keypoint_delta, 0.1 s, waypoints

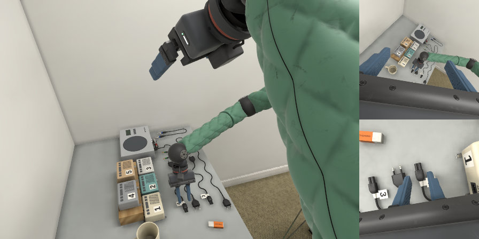R 12 796 567, 12 88 -46, -97 0 -26, 32. L 7 116 364, -41 63 67, 79 -12 60, 110. Camera 840, -1 55 83, 100 1 0

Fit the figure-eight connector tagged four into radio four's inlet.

R502509494499500500499500501 L500500500501501500501501500
